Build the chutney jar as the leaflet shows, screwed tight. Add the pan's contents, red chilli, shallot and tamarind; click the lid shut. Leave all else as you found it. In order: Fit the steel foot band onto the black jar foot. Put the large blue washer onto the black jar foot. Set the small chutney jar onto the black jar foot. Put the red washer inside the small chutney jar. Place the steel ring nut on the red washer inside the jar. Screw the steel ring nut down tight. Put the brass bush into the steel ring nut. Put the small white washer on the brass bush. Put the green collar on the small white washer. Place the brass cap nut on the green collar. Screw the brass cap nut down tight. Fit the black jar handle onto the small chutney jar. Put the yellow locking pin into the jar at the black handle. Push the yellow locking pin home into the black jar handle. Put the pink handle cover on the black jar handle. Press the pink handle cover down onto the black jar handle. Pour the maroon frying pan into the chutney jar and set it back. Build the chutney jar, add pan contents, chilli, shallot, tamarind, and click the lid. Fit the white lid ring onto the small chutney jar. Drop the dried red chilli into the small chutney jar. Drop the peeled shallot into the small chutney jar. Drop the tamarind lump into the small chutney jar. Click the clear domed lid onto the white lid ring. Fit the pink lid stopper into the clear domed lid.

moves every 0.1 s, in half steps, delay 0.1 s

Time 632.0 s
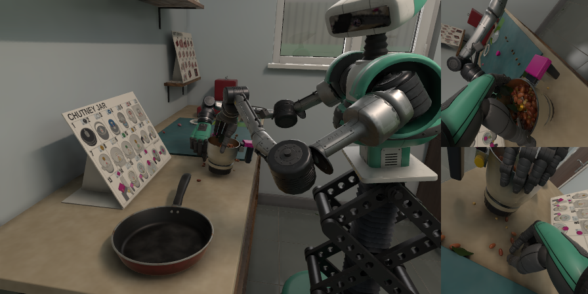C519 R489609532500600500480500402000t515538624i516556626m506544574r490540566l479539559e572568563 L507584503471595504486500401096t519517621i522391622m503394625r487399621l472406607e543564404

hold
hold
hold
hold
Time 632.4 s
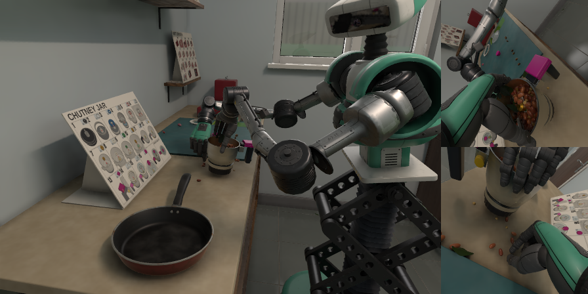C519 R489609532500600500480500402000t515538624i516556626m506544574r490540566l479539559e572568563 L507584503471595504486500401096t519517621i522391622m503394625r487399621l472406607e543564404

hold
hold
hold
hold
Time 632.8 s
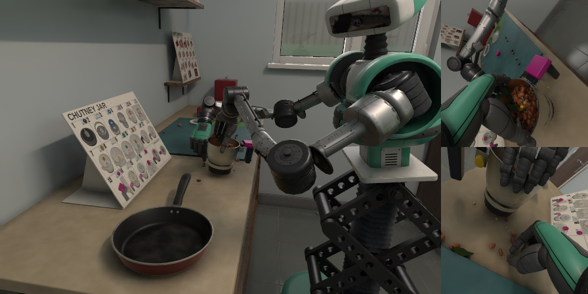C519 R489609532500600500480500402000t515538624i516556626m506544574r490540566l479539559e572568563 L507584503471595504486500401096t519517621i523391622m503394625r487399621l472406607e543564404

hold
hold
hold
hold
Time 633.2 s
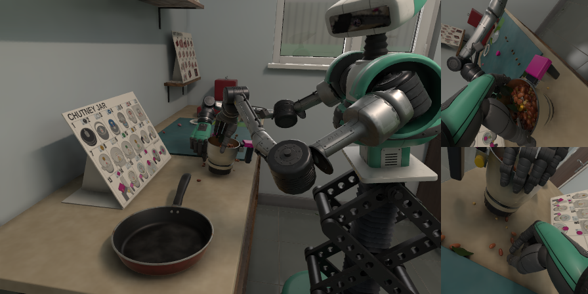C519 R489609532500600500480500402000t515538624i516556626m506544574r490540566l479539559e572568563 L507584503471595504486500401096t519517621i523391622m503394625r487399621l472406607e543564404

hold
hold
hold
hold
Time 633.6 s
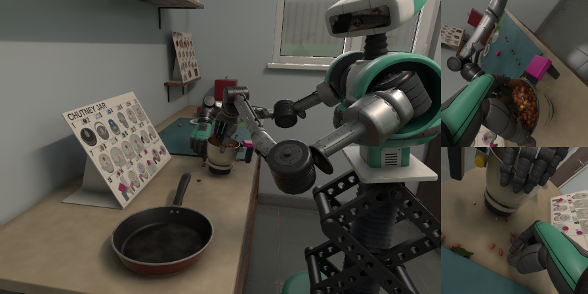C519 R489609532500600500480500402000t515538624i516556626m506544574r490540566l479539559e572568563 L507584503471595504486500401096t519517621i523392622m503394625r487399621l472406607e543564404

hold
hold
hold
hold
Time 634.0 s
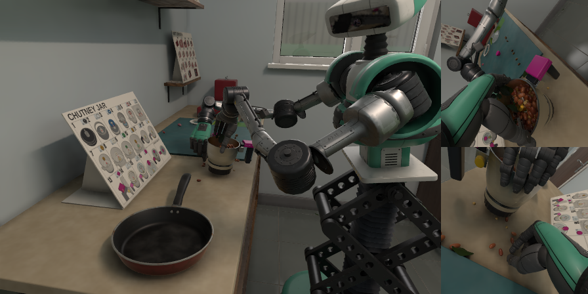C519 R489609532500600500480500402000t515538624i516556626m506544574r490540566l479539559e572568563 L507584503471595504486500401096t519517621i523392622m503395625r487399621l472406607e543564404

hold
hold
hold
hold
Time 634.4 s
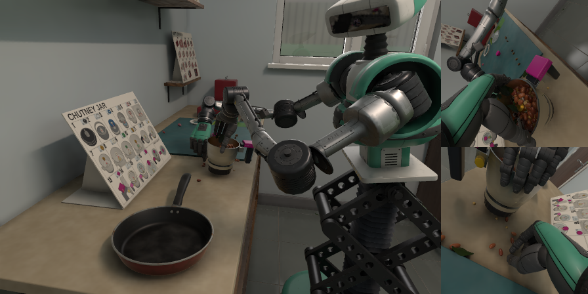C519 R489609532500600500480500402000t515538624i516556626m506544574r490540566l479539559e572568563 L507584503471595504486500401096t519517621i523392622m503395625r487399622l472406607e543564404

hold
hold
hold
hold
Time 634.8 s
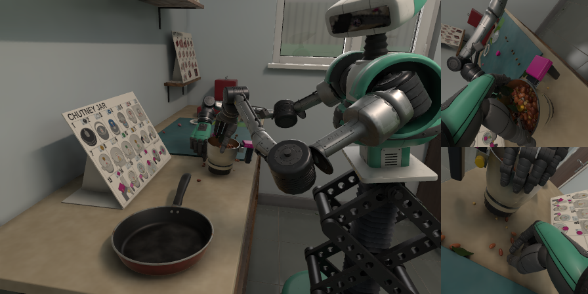C519 R489609532500600500480500402000t515538624i516556626m506544574r490540566l479539559e572568563 L507584503471595504486500401096t519518621i523393622m503395625r487399622l472406607e543564404

hold
hold
hold
hold
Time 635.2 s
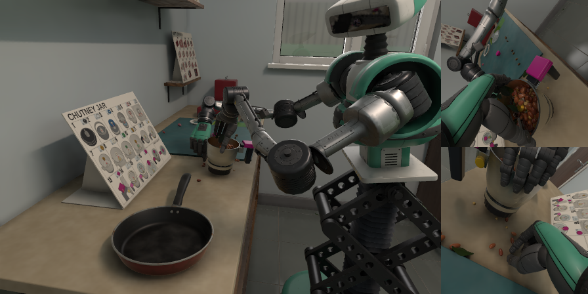C519 R489609532500600500480500402000t515538624i516556626m506544574r490540566l479539559e572568563 L507584503471595504486500401096t519518621i523393622m503395625r487400622l472406607e543564404

hold
hold
hold
hold
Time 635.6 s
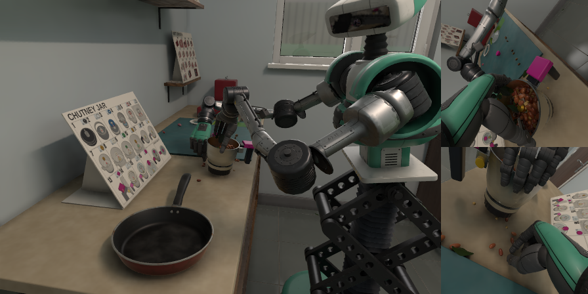C519 R489609532500600500480500402000t515538624i516556626m506544574r490540566l479539559e572568563 L507584503471595504486500401096t519518621i523394623m503396625r487400622l472406607e543564404

hold
hold
Lt499457505i498527504r501505501
hold
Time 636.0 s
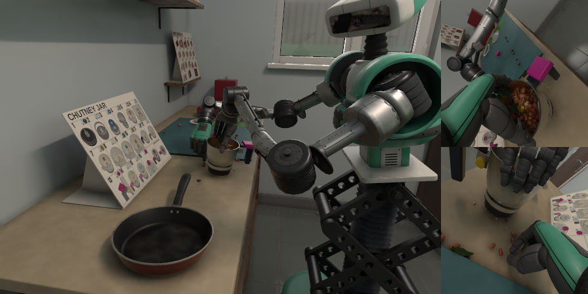C519 R489609532500600500480500402000t515538624i516556626m506544574r490540566l479539559e572568563 L507584503471595504486500401096t519518621i523394623m503396625r487400622l472406607e543564404

hold
hold
hold
hold
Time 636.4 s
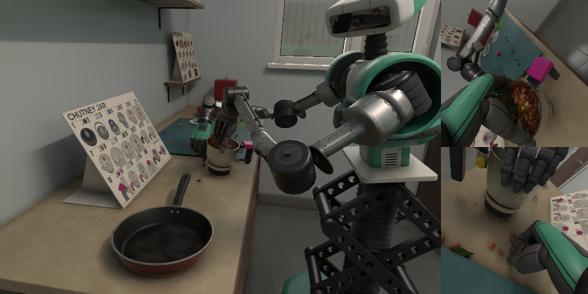C519 R489609532500600500480500402000t515538624i516556626m506544574r490540566l479539559e572568563 L507584503471595504486500401096t519518621i523395623m503396625r487401622l472406607e543564404

Lt499456505i498523504r500503500
L500508498t498517498i500489499m500494500r500499499l500498500
Lt497525498i500483498
Li500485497l500498499
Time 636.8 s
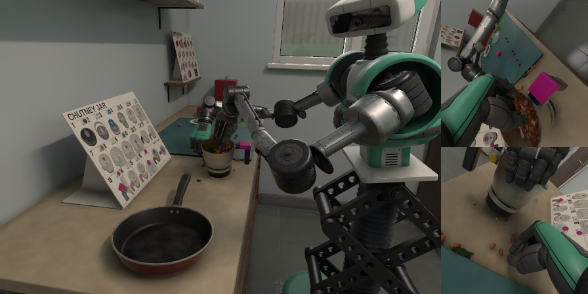C519 R489609532500600500480500402000t515538624i516556626m506544574r490540566l479539559e572568563 L507583503471595504486500401065t517488627i521409627m504407626r488404622l472404607e543564404

Li500494498m500499499l500498499
L502498498i500501500
Li500504501m501502500
hold
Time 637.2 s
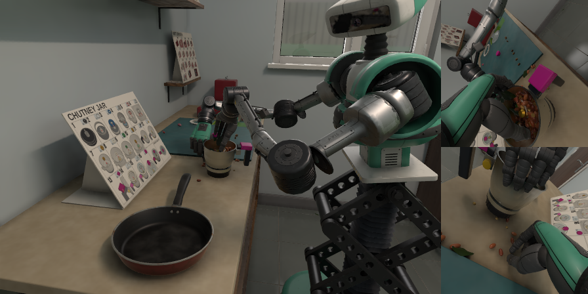C519 R489609532500600500480500402000t515538624i516556626m506544574r490540566l479539559e572568563 L507583503471595504486500401086t515502625i521401625m504401625r488403622l473405607e543564404

Lm501503501
hold
Lm500504500
Li500502500
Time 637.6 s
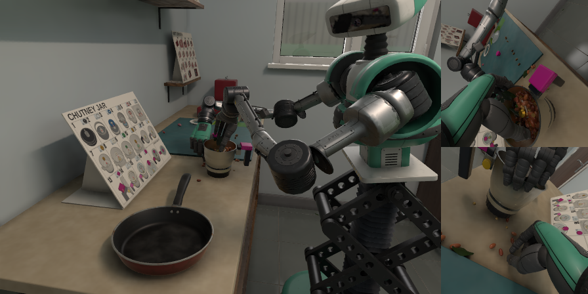C519 R489609532500600500480500402000t515538624i516556626m506544574r490540566l479539559e572568563 L507583503471595504486500401085t515502625i521403625m504402625r488403622l472404607e543564404

Lm500504500
Li500501500m500504500
hold
hold
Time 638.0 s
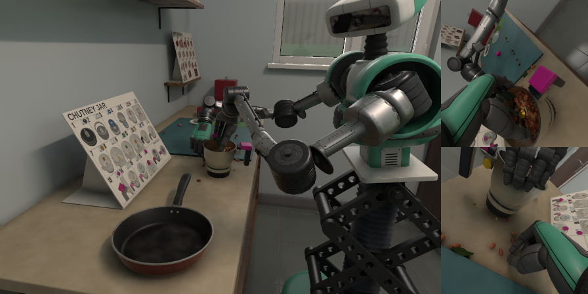C519 R489609532500600500480500402000t515538624i516556626m506544574r490540566l479539559e572568563 L507583503471595504486500401084t515502625i521404625m504403625r488403622l472404607e543564404

hold
Lm500504500
hold
hold
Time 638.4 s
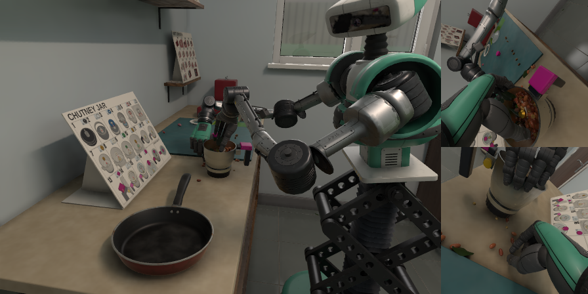C519 R489609532500600500480500402000t515538624i516556626m506544574r490540566l479539559e572568563 L507583503471595504486500401084t515502625i521404625m504403625r488403622l472404607e543564404

hold
hold
hold
Lm501504501
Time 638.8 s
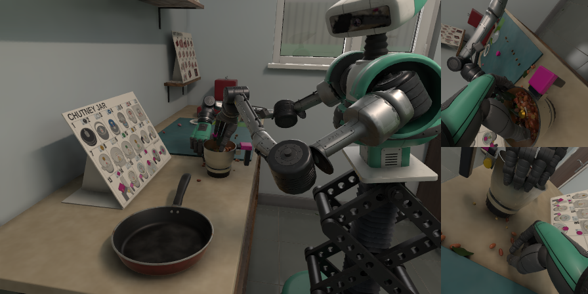C519 R489609532500600500480500402000t515538624i516556626m506544574r490540566l479539559e572568563 L507583503471595504486500401084t515502625i521404625m504403625r488403622l472404607e543564404

hold
hold
hold
hold
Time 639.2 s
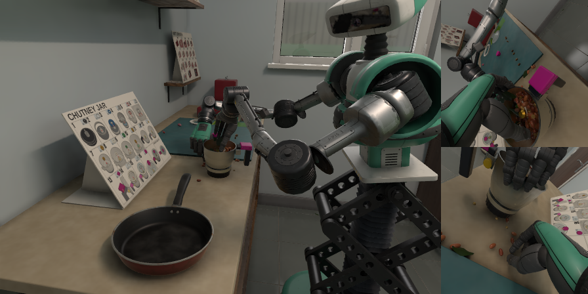C519 R489609532500600500480500402000t515538624i516556626m506544574r490540566l479539559e572568563 L507583503471595504486500401084t515502625i521404625m504403626r488403622l472404607e543564404

hold
hold
Lm500504500
hold
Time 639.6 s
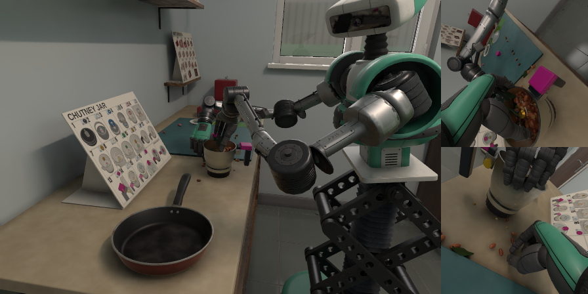C519 R489609532500600500480500402000t515538624i516556626m506544574r490540566l479539559e572568563 L507583503471595504486500401084t515502625i521404625m504403626r488403622l472404607e543564404

hold
hold
Lm500504499
hold
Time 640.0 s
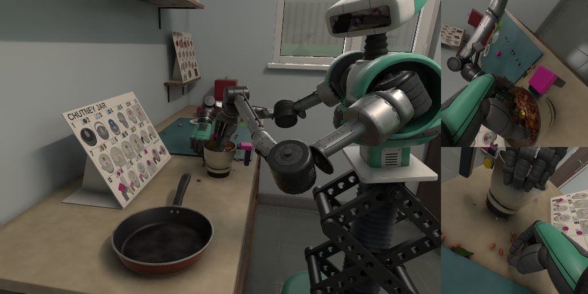C519 R489609532500600500480500402000t515538624i516556626m506544574r490540566l479539559e572568563 L507583503471595504486500401084t515502625i521404625m504403626r488403622l472404607e543564404

hold
Lm500504500
hold
hold
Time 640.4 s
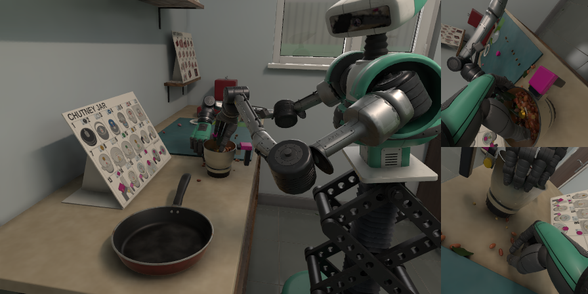C519 R489609532500600500480500402000t515538624i516556626m506544574r490540566l479539559e572568563 L507583503471595504486500401083t515502625i521404625m504404625r488403622l472404607e543564404

hold
Lm501503501
hold
hold
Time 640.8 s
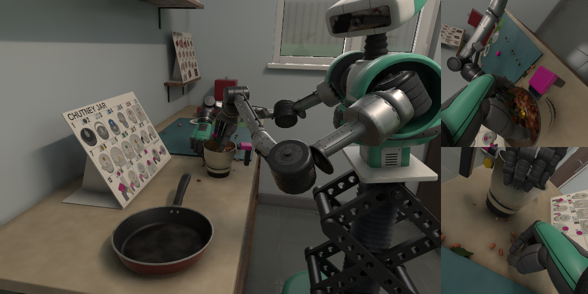C519 R489609532500600500480500402000t515538624i516556626m506544574r490540566l479539559e572568563 L507583503471595504486500401084t515502625i521404625m504404625r488403622l472404607e543564404

hold
hold
Lm500504500
hold
